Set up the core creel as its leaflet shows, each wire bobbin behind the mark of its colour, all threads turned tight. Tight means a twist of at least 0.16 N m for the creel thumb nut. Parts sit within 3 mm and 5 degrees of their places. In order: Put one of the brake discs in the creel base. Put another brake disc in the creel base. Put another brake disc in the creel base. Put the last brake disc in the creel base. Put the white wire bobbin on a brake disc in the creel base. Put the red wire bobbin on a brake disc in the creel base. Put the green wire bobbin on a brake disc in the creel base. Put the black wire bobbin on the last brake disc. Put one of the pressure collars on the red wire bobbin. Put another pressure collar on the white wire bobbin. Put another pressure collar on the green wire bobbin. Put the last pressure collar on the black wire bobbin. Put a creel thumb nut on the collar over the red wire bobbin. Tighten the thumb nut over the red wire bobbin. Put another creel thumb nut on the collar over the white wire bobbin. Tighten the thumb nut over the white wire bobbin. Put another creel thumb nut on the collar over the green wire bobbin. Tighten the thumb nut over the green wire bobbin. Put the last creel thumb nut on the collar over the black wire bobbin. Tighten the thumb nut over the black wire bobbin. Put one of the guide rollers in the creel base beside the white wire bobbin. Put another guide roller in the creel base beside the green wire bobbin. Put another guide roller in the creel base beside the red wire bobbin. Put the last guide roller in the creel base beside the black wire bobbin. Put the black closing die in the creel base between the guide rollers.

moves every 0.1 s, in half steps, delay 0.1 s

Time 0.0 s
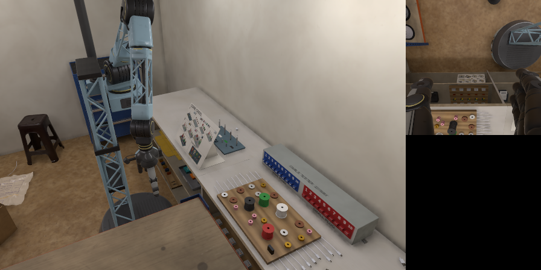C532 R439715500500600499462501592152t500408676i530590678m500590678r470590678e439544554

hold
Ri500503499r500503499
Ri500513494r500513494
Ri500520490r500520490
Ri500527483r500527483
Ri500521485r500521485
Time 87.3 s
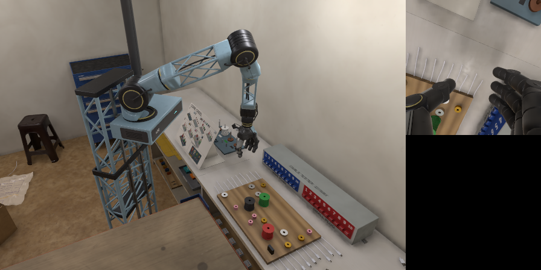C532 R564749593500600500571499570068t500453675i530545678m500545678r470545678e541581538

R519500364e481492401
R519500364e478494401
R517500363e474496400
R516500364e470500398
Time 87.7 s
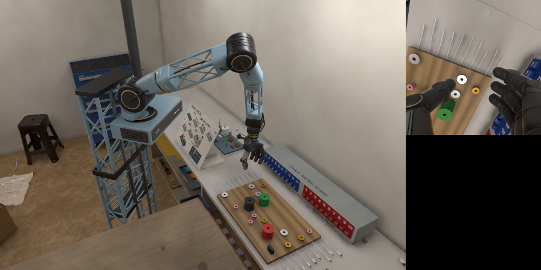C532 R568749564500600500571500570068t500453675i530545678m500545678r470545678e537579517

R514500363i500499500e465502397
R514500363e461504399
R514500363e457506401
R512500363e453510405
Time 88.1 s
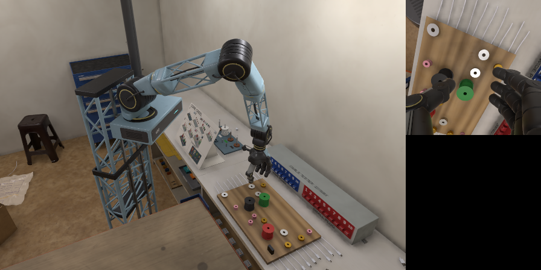C532 R571749535500600500571500570068t500453675i530545678m500545678r470545678e529581495

R509500363e449512407
R509500363
R507500365
R509502363
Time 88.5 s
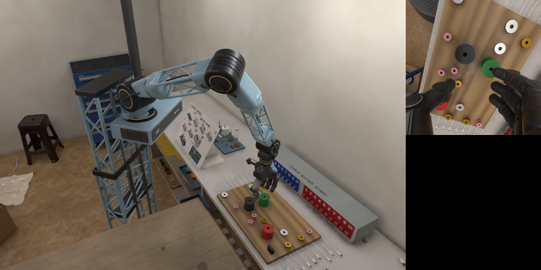C532 R573749506500600500571500570068t500453675i530545678m500545678r470545678e518583476

R505510365e444532418
R505520371
R504532384
R504544418
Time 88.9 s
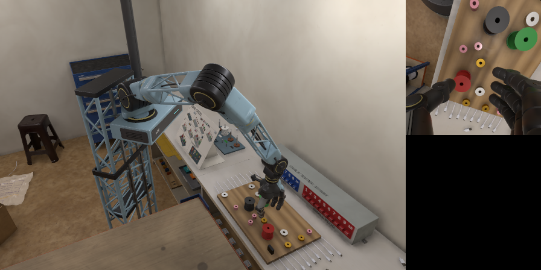C532 R574753479500600500571500570069t500453675i530545678m500545678r470545678e507592460

R503552452
R503544479499498499500
R501532493
R499516501
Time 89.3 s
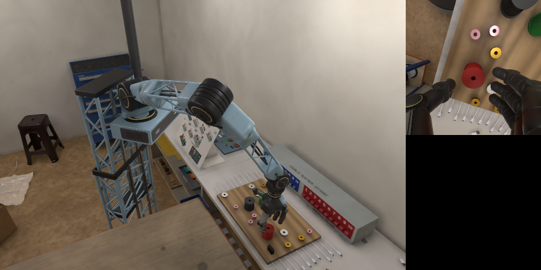C532 R574762472500600500571500571069t500453675i530545678m500545678r470545678e508600457

hold
hold
hold
R500508500
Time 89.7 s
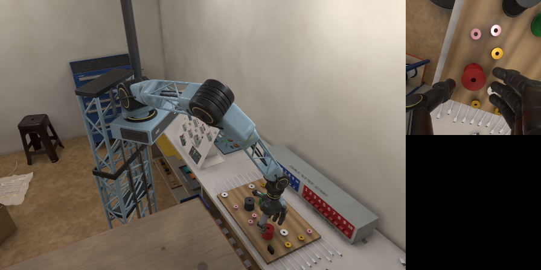C532 R574763472500600500571500571069t500453675i530545678m500545678r470545678e508600458

R500518500e500516494
R500532500
R499540499
R500536500
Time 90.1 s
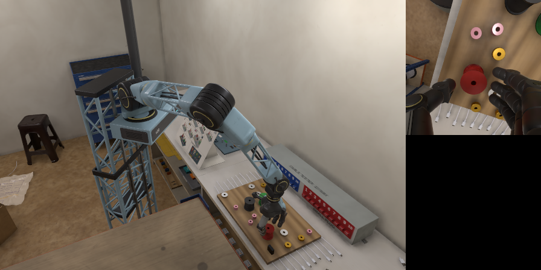C532 R574769472500600500571500571069t500453675i530545678m500545678r470545678e510605457

R500522500
hold
hold
R500500500
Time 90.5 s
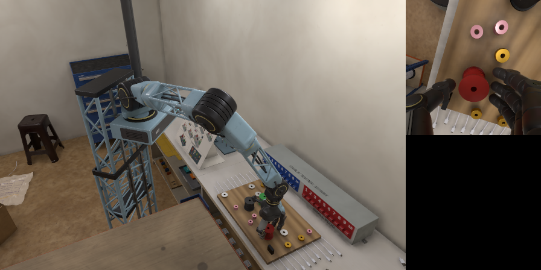C532 R574772472500600500571500571069t500453675i530545678m500545678r470545678e510607458

Rt500502500i500499500m500498500r500498500
Rt500505500i500495500m500495500r500495500
Rt500509500i500492500m500491500r500492500
Rt500511500i500489500m500489500r500490500
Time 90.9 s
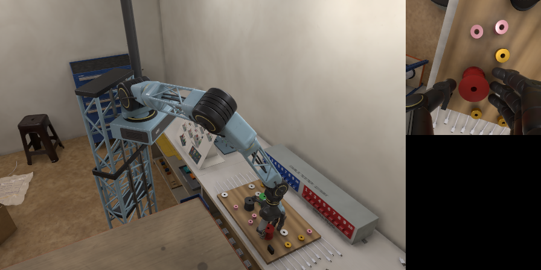C532 R574772472500600500571500571060t500457676i530541678m500541678r470541678e511608458

Rt500512500i500489500m500489500r500489500
Rt500507500i500494500m500494500r500493500
Rt500502500i500501500m500499500r500500499
Rt500505499i500501500m500497499r500500499
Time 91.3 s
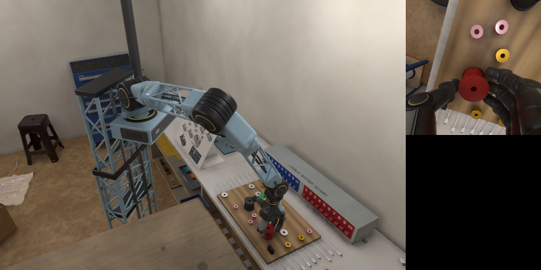C532 R574772472500600500571500571046t500465676i530533678m500534679r470532677e511607458

Rt500509497i500498499m500494498r500498499
hold
Rt500510497i500495499m500491498r500495499
Rt500509498i500496500m500490498r500496500
Rm500489498
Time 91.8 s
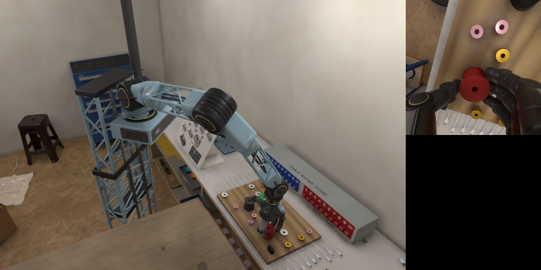C532 R574772472500600500571500571044t500468675i530529677m500535678r470528677e510608458

Ri500498500r500498500
Rt500509498i500498500m500488498
R500498500
R500490500
R500478500
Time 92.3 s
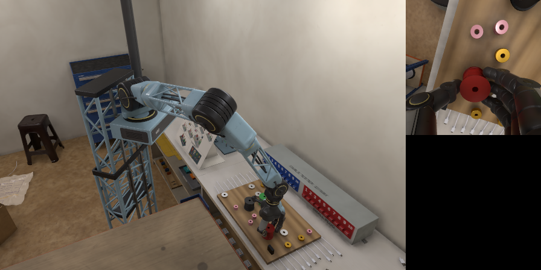C532 R574772472500600500571500571044t500469675i530526677m500535679r470526677e510607458

R500456500i500499500m500486497r500498500
R499436504
R500410516e473430500
R498394533
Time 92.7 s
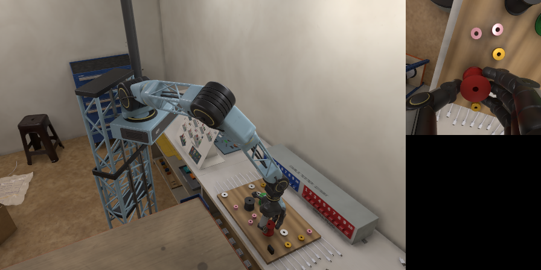C532 R574762473500600499571500571043t500469675i530525677m500536679r470525677e507597458

R496396558
R495410587
R494438612501500501500e516436551
R491460625e530454559
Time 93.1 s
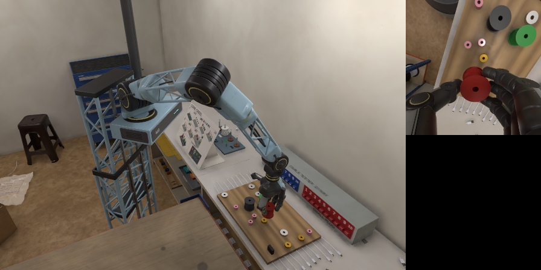C532 R573742486501600499571500571043t500469675i530525677m500536679r470524677e507579467

R490480632e544468568
R491490634e550474576
R490498635e552482580
R487498633e549486583
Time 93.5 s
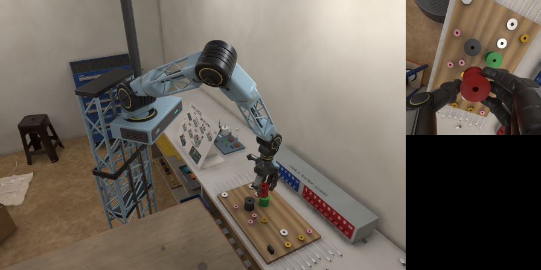C532 R571738514500600500571500570043t500469675i530525677m500536679r470524677e517573483

R485498634e548488585
R485498634e545490588
R484498633e542492591
R482498631e538496593
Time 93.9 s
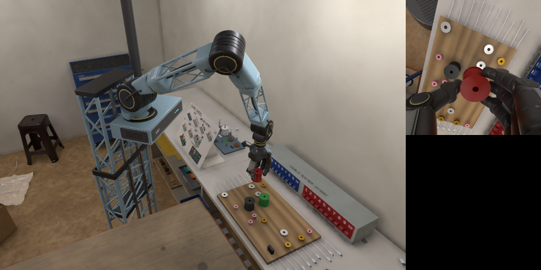C532 R569738542500600500571500570043t500469675i530525677m500536679r470524677e527571502

R481498630e535498593
R482498631e533500596
R481498633e528502595
R480498632e526506595
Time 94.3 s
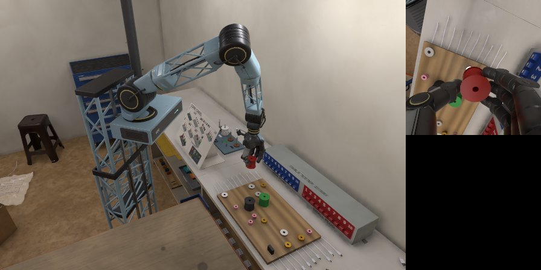C532 R565738570500600500571500570043t500469675i530525677m500536679r470524677e534570522

R478498630e521508594
R478496630e517510595
R477498632m500485497e516514594
R475498633e513516594
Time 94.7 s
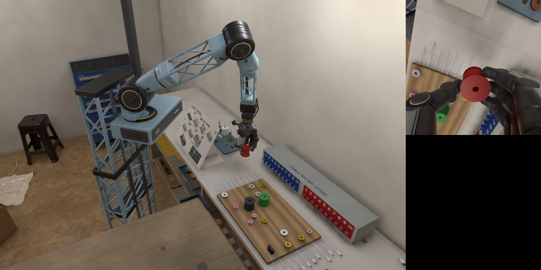C532 R560738598500600500571500570043t500469675i530525677m500536679r470524677e537572542

R475498630e510520592
R475498630500498500500e506522593
R475496630e503522591
R472498631e500524591
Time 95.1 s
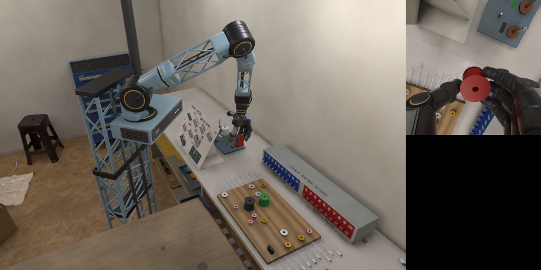C532 R555738626500600500570500571043t500469675i530525677m500535679r470524677e539577562

R471498629e497526591
R471498629e493528590
R471498629e491532588
R471498629e488534589
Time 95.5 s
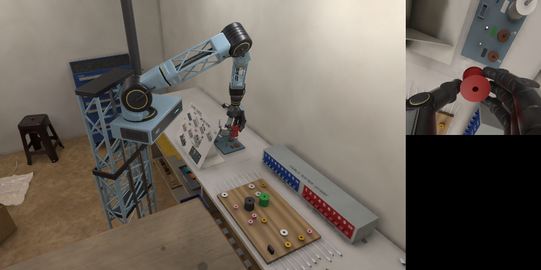C532 R549738653500600500570500571043t500469675i530525677m500535679r470524677e538583580

R468498629e484534590
R467498628e480538589
R465498630e476538588
R465498630e473542588
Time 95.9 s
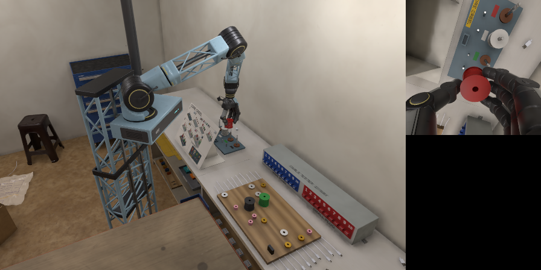C532 R542738681500600500571501571043t500469675i530525677m500535679r470524677e534591599

R464502628
R465506627
R467512618
R469518604
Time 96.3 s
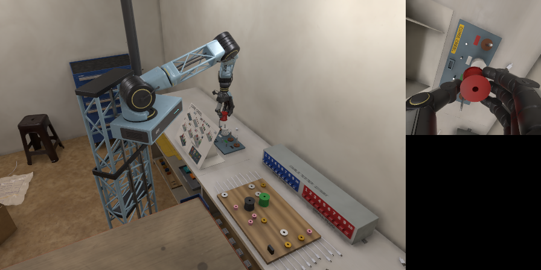C532 R535739708500600500571501571043t500469675i530525677m500535679r470524677e526602618

R479530575e474558557
R489536546
R497536519
R499524504
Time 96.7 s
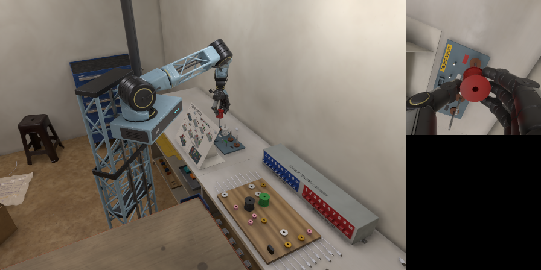C532 R531746722500600500570501571043t500469675i530525677m500535679r470524677e522613627

R500512497
hold
R501498499
hold
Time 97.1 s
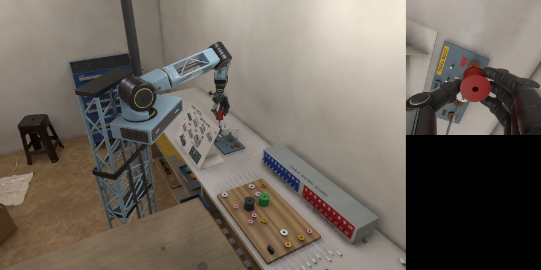C532 R531749722500600500570500571043t500469675i530525677m500535679r470524677e522614627

Rt500508499m500484496
R499504499
R496510499
R496518499
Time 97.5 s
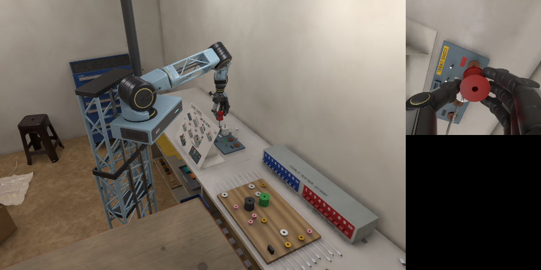C532 R531750722500600500570500571043t500468676i530525677m500535679r470524677e522615628

R499522499t500510498i500499500r500499500
R500530500
R500540500
R499550499
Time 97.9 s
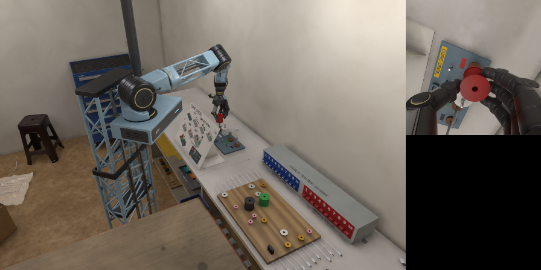C532 R531757722500600500570500571043t500468676i530524677m500535679r470524677e521619629

R499554499e496544510
R499552499
R499546499
R501532499
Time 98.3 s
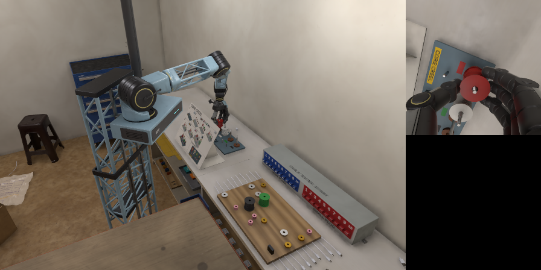C532 R531768722500600500570500571043t500468676i530524677m500535679r470523676e520628631

R500518500
hold
R500502500t500508498m500488497
Rt500503499m500496499
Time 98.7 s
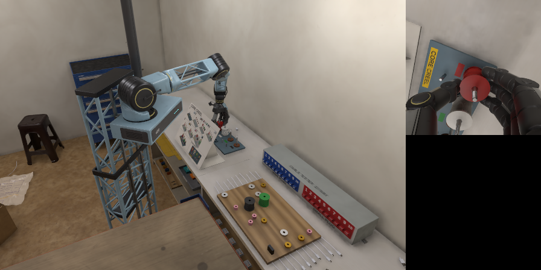C532 R531771722500600501570499571043t500468676i530524677m500535679r470523676e520630632

Rt500499500m500501500
Ri500501500r500501500
Rt500499500i500502500m500501500r500502500
Rm500501500
Rt500497500i500504500m500503500r500504500
Rt500493500i500509501m500506500r500510501
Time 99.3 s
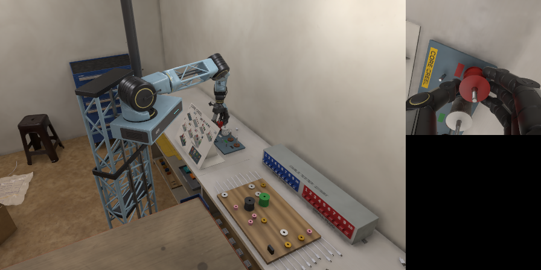C532 R531771722500600500570500571048t500465676i530526677m500537679r470526677e520630632

Rt500490500i500513501m500508500r500513501
R499498499t500490500i500514501m500509500r500514501
Rm500505500r500510501
Ri500506500m500501499
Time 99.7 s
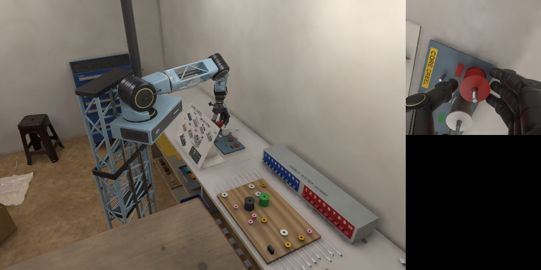C532 R530771722500600500570499571067t500456676i530541678m500546679r470541678e520630632

Rm500498499
hold
Rm500498500r500501500
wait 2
R500488500t500499500i500502500m500501500r500502500
R500472500
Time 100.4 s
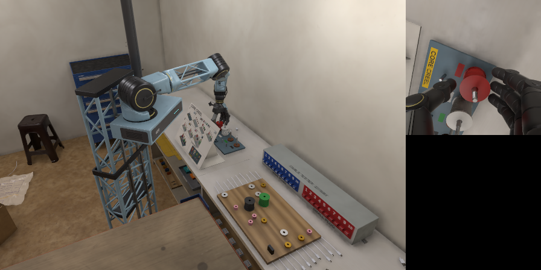C532 R530771722500600500570500571066t500454676i530543678m500543678r470543678e520629632

R501448499e509464490
R500434494m500501500e512454487
R503430487e514446481
R507440471499500501500
